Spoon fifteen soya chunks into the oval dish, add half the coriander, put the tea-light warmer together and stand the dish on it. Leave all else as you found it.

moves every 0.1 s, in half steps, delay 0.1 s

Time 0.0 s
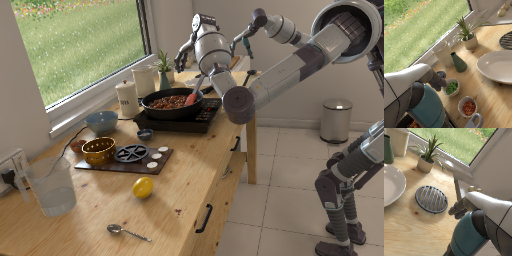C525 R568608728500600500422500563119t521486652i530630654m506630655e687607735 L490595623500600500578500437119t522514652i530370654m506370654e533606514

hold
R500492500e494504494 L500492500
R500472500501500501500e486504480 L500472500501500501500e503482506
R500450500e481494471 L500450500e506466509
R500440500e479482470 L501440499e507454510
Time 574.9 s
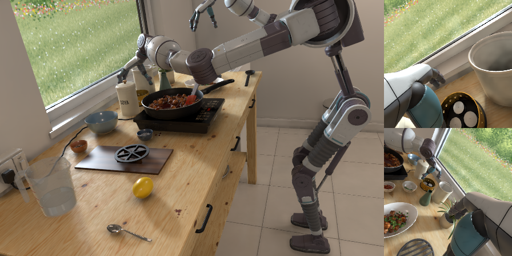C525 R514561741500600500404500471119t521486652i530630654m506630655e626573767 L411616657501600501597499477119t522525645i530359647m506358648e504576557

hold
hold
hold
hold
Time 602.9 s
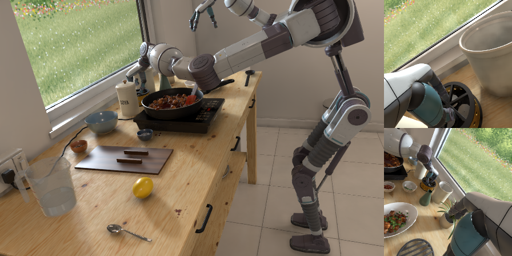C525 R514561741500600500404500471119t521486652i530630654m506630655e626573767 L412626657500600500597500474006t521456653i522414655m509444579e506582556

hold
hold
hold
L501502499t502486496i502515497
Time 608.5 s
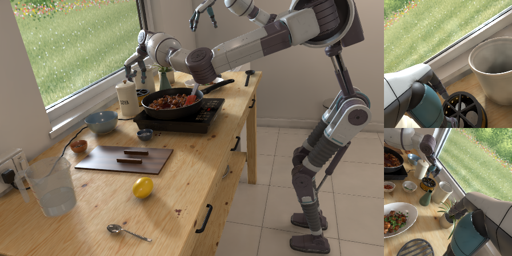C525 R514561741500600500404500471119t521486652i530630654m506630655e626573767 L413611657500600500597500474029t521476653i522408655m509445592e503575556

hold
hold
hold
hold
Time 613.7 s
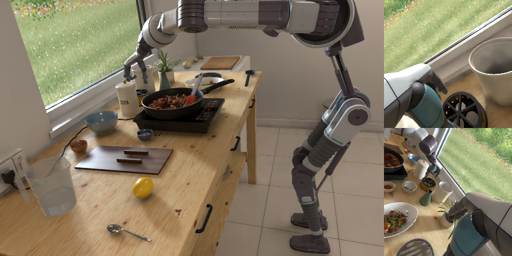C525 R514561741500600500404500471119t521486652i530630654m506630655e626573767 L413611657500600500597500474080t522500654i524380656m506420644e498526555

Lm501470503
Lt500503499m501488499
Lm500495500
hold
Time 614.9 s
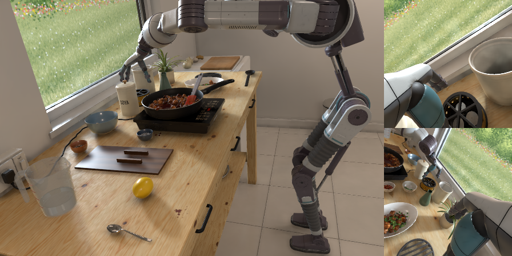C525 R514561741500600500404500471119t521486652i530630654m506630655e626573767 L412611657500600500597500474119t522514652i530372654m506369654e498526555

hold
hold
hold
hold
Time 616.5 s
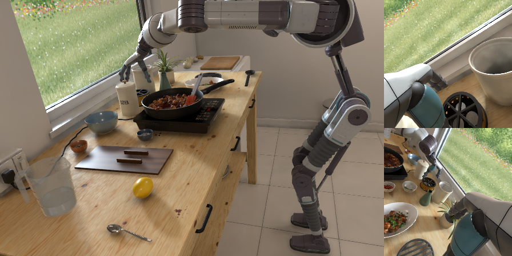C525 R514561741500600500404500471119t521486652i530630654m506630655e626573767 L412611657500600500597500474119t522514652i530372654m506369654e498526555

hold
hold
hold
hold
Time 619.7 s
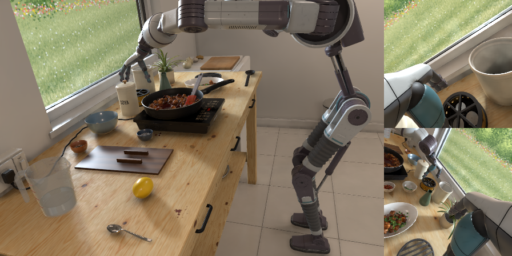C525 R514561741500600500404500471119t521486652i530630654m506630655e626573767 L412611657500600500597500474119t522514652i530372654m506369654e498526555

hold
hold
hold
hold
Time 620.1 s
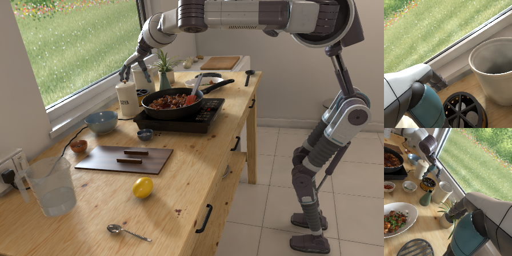C525 R514561741500600500404500471119t521486652i530630654m506630655e626573767 L412611657500600500597500474119t522514652i530372654m506369654e498526555

hold
hold
R506518483497502500500t500502501i500499501m500498500 L523498486503498500500t500493501i500502500m500502500
R512538463493506501500t500505501i500495501m500495500 L547496471t500489501i500505500m500506500
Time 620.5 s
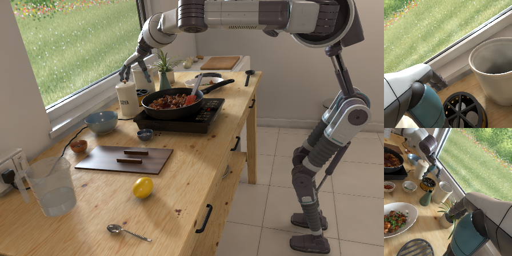C525 R514561741500600500404500471119t521486652i530630654m506630654e627574767 L413611657500600500597500474119t522513652i530372654m506369654e498526553

R521558444490508501500t500508501i500492501m500492500 L573492457504496499500t500487501i500507500m500509500e507470427
R526566433487508501500t500509501i500491500m500490500 L588488459507494499500t500488501i500506499m500511500e510468424
R529576427484510501500t500510500i500495498m500489500 L599490479509492497500t499489500m500511500e511474437
R528578425484510501500t500511500i500497498m500489500 L602496504509490497500t499489500i500505499m500511500e508486462
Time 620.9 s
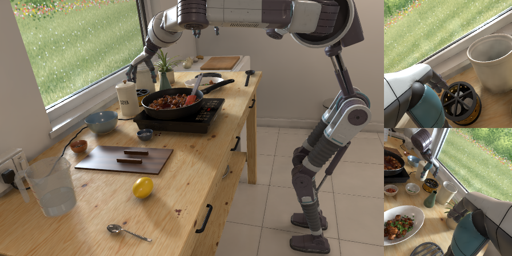C525 R518573728499600493403497477102t522496653i530617657m506620654e637581766 L428610649500600505597501478096t522498653i530383655m506380654e500520538

R527580427484510501500t500511500i500496499m500489500 L601498530509488497500t500489500i500507500m500511500e503490492
R525582428484510501500t500511500i500493500m500489500 L603502545510488496500t500489500i500510500m500511500e500494508
R527580427484510501500t500511500i500490500m500489500 L604500552510488496500t500489500i500511500m500511500e497500520
R527576424484510501500t500510500i500490500m500489500 L602498554511488497500t500490500i500511500m500511500e497500525
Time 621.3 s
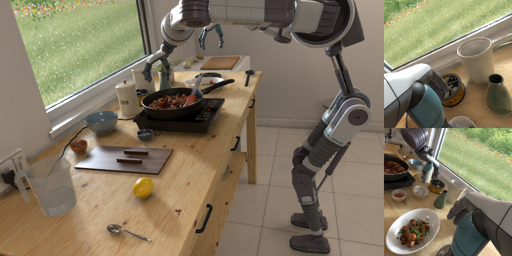C525 R524590712497598482401494485079t522510653i530611655m506606654e647589764 L450610656500599512599501486071t521485653i530392655m506394654e500519538

R528578423484510501500t500510500i500489500m500489500 L602502551511488497500t500492500i500510500m500511500e495504532
R527578424486510503500t500509500i500489500m500489500 L597502554510488496500t500494500i500510500m500511500e495504541
R525578428486510503500t500509500i500489500m500495500 L582510565509490497500t500499500i500506500m500505500e494512556
R524570435487508501500t500502500i500495500m500495500 L563518576509490497500t500499500i500506500m500504500e493518571
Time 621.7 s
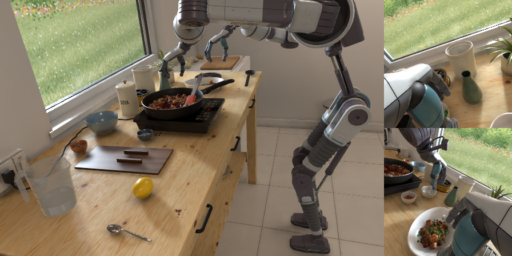C525 R529606696494596472401492493053t522521653i530597655m506593655e656599759 L470609667500598520600501495048t521475653i530405655m506408654e499520546

R519556448489506500500t500502500i500495500 L541528585507492499500t500501500i500502500m500501500e495526583
R513540462492506500500t500498500i500499500m499500500 L521530588504494499500t501492499i500506499m500504499e497530586
R506520480t500508499i500494499m500498499 L512526575504496499500t500499500i500502500m500501500e500526572
R502508493499500501500t500501500i500498500m500499500 L506522552t500495500i500504500m500502500
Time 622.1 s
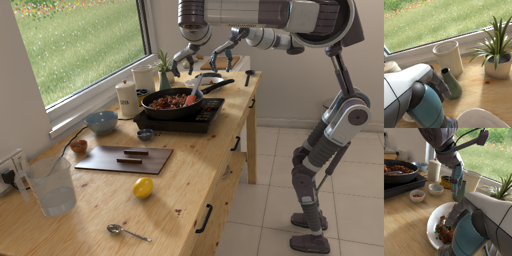C525 R533616686493594466400492499047t522524653i530592655m506590654e660605754 L478615685500597525600500501041t522472653i529411654m506411654e499526563

Rt500503500i500498500 L504512527503498500500t500502500i500499500m500499500
R501500499t501511498i500493499m500496499 Lt500501500
Rt499500500i501500500m500501500 Lm500499500
Rt499498500i500501500m500501500
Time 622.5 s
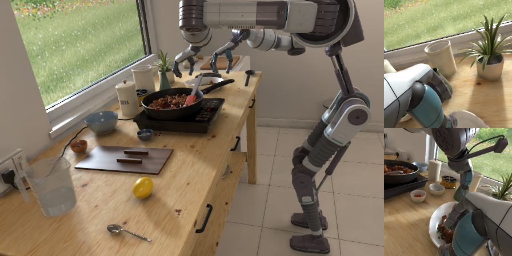C525 R533617685492594466400491498034t522532652i529586654m506587654e661605754 L479617690500597526600499502042t521473653i529411654m506411654e499527567

Rt499494501i500504501
hold
hold
hold
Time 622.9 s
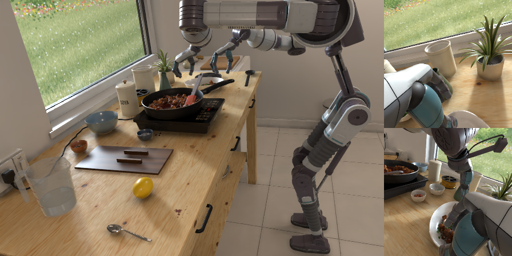C525 R533617686492594466400491498041t521527653i530589655m506589654e661605754 L479617690500597526600500502042t521473653i530411654m506410654e499527567

hold
hold
hold
hold
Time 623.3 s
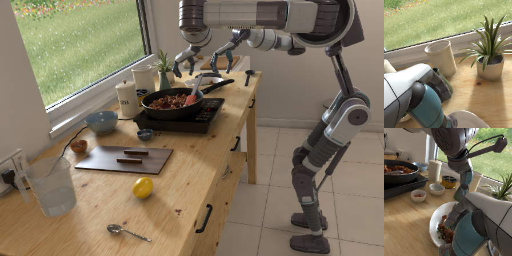C525 R533617685492594466400491498042t521527653i530589655m506589654e661605754 L479617690500597526600500502042t521473653i530411654m506410654e499527567

hold
hold
hold
hold
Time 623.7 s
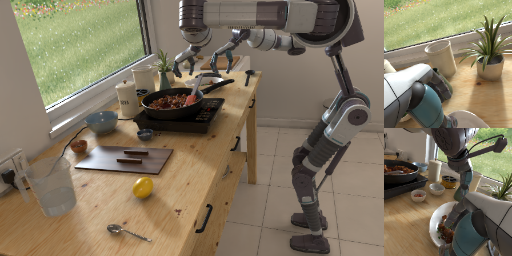C525 R533617685492594466400491498042t521527653i530589655m506589654e661605754 L479617690500597526600500502042t521473653i530411654m506410654e499527567

hold
hold
hold
hold
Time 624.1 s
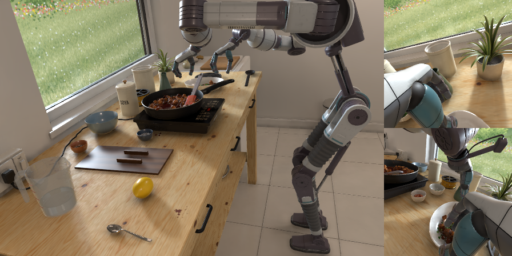C525 R533617685492594466400491498042t521527653i530589655m506589654e661605754 L479617690500597526600500502042t521473653i530411654m506410654e499527567

hold
hold
hold
hold
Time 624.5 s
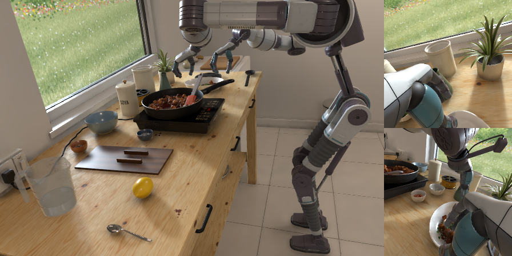C525 R533617685492594466400491498042t521527653i530589655m506589654e661605754 L479617690500597526600500502042t521473653i530411654m506410654e499527567

hold
hold
hold
hold
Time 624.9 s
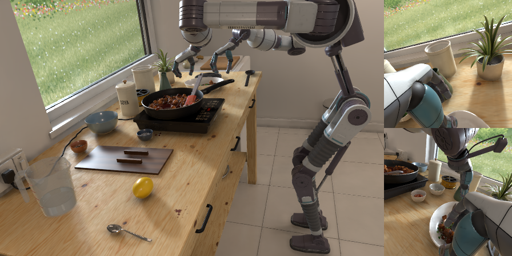C525 R533617685492594466400491498042t521527653i530589655m506589654e661605754 L479617690500597526600500502042t521473653i530411654m506410654e499527567

hold
hold
hold
hold
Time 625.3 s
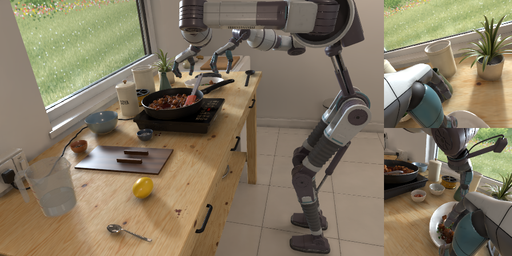C525 R533617685492594466400491498042t521527653i530589655m506589654e661605754 L479617690500597526600500502042t521473653i530411654m506410654e499527567

hold
hold
hold
hold
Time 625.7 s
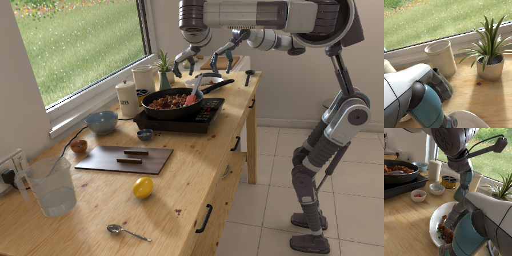C525 R533617685492594466400491498042t521527653i530589655m506589654e661605754 L479617690500597526600500502042t521473653i530411654m506410654e499527567

hold
hold
hold
R500520503 L501520501
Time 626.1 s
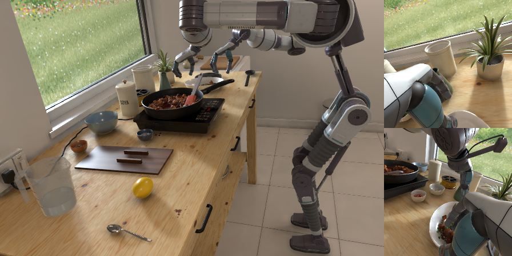C525 R533617685492594466400491498042t521527653i530589655m506589654e661605754 L479617690500597526600500502042t521473653i530411654m506410654e499527567

R501538504 L503538503
R503548506 L504548504e498526513
R501542504 L501542504e500518511
R501538504 L500538500
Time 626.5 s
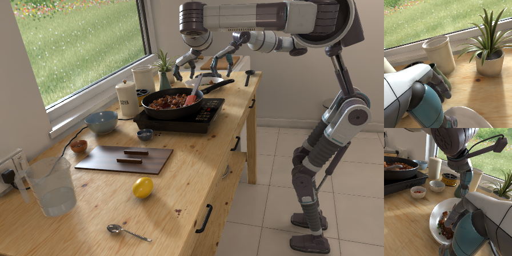C525 R533624686492594466400491498042t521527653i530589655m506589654e664607753 L479624690500597526600499502042t521473653i530410654m506410654e498532569

R501534501 L500534500
R500534500 L501534499
R499532499 L500530500
R500518500 L500518500
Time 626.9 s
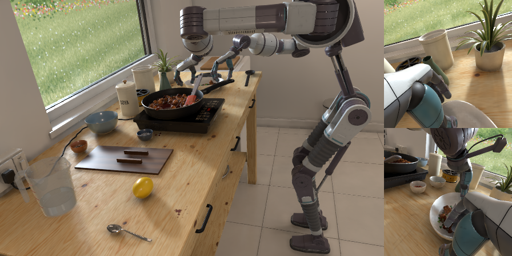C525 R533632687492594466400491498042t521527653i530589655m506589654e666609751 L479631690500597526600500502042t521473653i530411654m506410654e498537569

hold
hold
hold
R500502500
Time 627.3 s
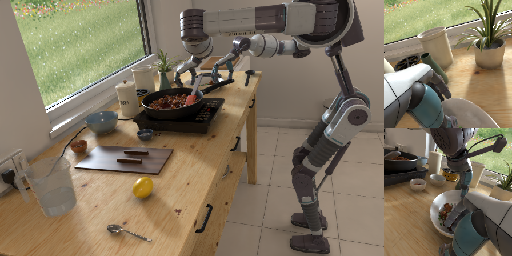C525 R533633687492594466400491498042t521527653i530589655m506589654e667609751 L479633691500597526600500502042t521473653i530411654m506410654e498538570

hold
hold
hold
L500500500
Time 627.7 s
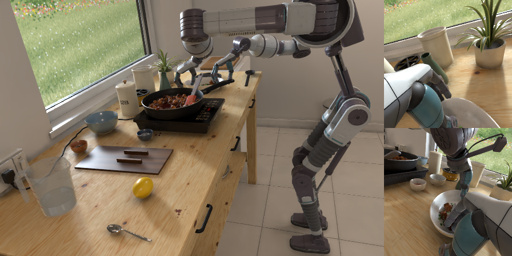C525 R533633687492594466400491498042t521527653i530589655m506589654e667609751 L479633690500597526600500502042t521473653i530411654m506410654e498538570

Rt500504500i500496500m500498500 Lt500497500i500502500m500502500
Rt500506500i500494500m500496500 Lt500496500i500504500m500504500
Ri500494500 Lt500496500i500504500m500504500
Rt500505500i500494500m500496500 Lt500496500i500504500m500504500
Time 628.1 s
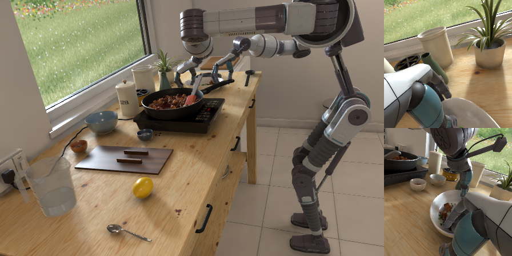C525 R533633687492594466400491498034t521531653i530585655m506586654e667609751 L479633690500597526600500502037t522470653i529413654m506413654e498538570

Rt500504500i500494500m500496500 Lt500497500i500504500m500504500
Rt500504500i500494500m500496500 Lt500497500i500504500m500504500
Rt500504500i500494500m500496500 Lt500497500i500504500m500504500
Rt500504500i500494500m500496501 Lt500497500i500504500m500504500
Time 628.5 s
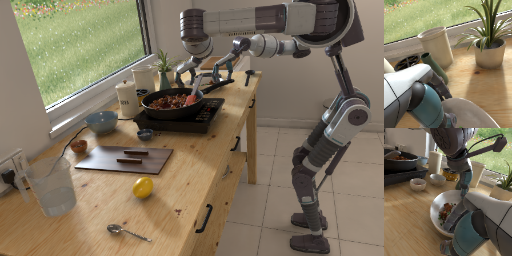C525 R533633687492594466400491498023t521536653i530578655m506582654e667609751 L479633690500597526600500502028t522466653i529418654m506418654e498538570

Rt500504500i500494500m500501500 Lt500497500i500504500m500504500
Rt500504500i500494500m500501500 Lt500497500i500504500m500504500
Rt500504500i500493500 Lt500496500i500504500m500504500
Rt500504500i500499499 Lt499496500i500505500m500504500
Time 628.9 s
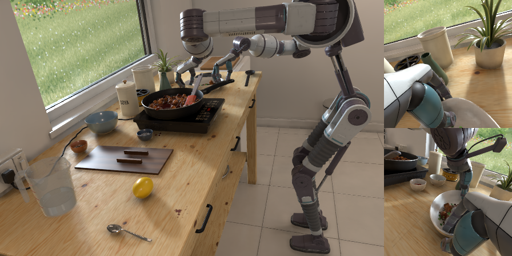C525 R533633687492594466400491498016t522541653i530572656m506582655e667609751 L479633690500597526600500502020t522463653i529423654m506423654e498538570

Rt500504500 Lt499496500i500505500m500504500
Rt500504500 Lt500496500i501500500m500504500
Rt500504500 Lt500496500m500504500
Rt500504500 Lt500496500i500499500m500505500
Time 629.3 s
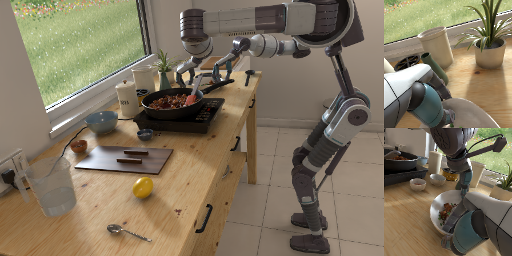C525 R533633687492594466400491498011t522546653i530573655m506582655e667609751 L479633690500597526600500502011t521458653i530425655m506427654e498538570

Rt500504500 Lt500496500m500499500
Rt500504500 Lt500496500m500499500
Rt500507497i500494498m500497499 Lt500496500
Rt502517493i500487495m500493498 Lt500496500
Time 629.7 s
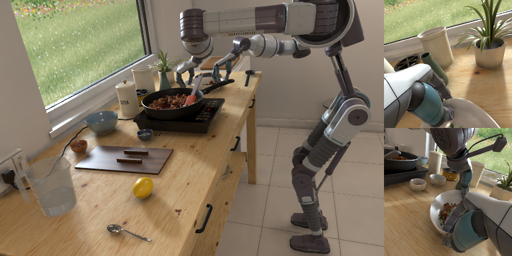C525 R533633687492594466400491498008t522549654i530573655m506582655e667609751 L479633690500597526600500502007t522453653i530425655m506427655e498538570

Rt503525488i499481492m500490496 Lt500496500
Ri499482493 Lt500497499i500504499m500502499
Lt501487495i500511497m500506498
Ri500484494 Lt503478490i500517494m501509496
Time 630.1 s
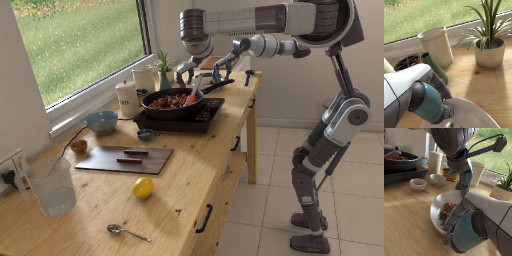C525 R533633687492594466400491498005t521550652i529570654m506580654e667610751 L479633690500597526600500502004t522450653i530425655m506427655e498538570

Lt503475489i499517493m501509496
Lt503475489i499517493m501509496
Lm500509496
hold
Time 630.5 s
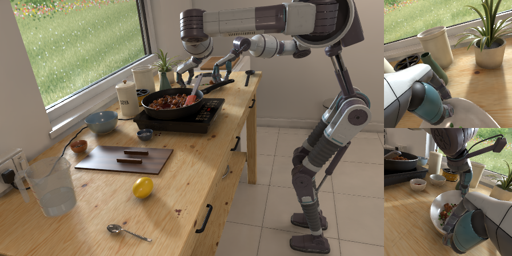C525 R533633687492594466400490498005t521550652i530570654m506580654e667609751 L479633691500597526600499502000t522449652i529428654m506429654e498538570

R500490500 L500490500
R500474500 L500474500e500478500
R500460500 L500458500e501468499
R503454500 L501452499e501470496
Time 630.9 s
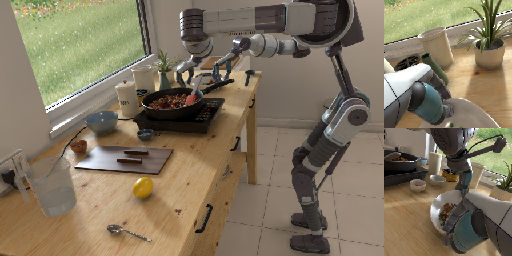C525 R533630687492594466400490498005t521550652i530570654m506580654e666608752 L479630691500597526600499502000t522449652i529428654m506429654e498534569

R503462500500500497500 L501462499e501478496
R501482499 L501482499
hold
hold
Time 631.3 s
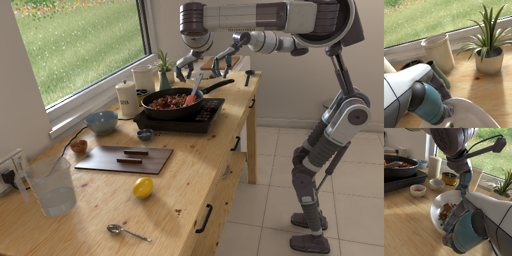C525 R533624687492594466400491498005t521550652i530570654m506580654e664607753 L480624690500597526600499502000t522449652i529428654m506429654e499532568

hold
hold
hold
R503498500 L500494497
